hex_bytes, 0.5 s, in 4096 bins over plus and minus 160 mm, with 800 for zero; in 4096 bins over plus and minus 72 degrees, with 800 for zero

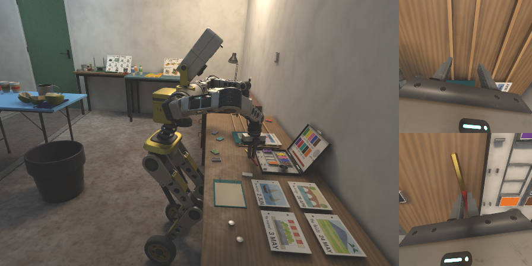R 291 559 1078, 1 100 0, 99 -1 17, 10. L 321 499 1575, 1 100 0, 98 -1 -20, 60. Base. Camera 596, 2 38 93, 100 -4 0

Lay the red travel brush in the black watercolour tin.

7FD85070F80B8053B6FFF800800800800800800752800800800
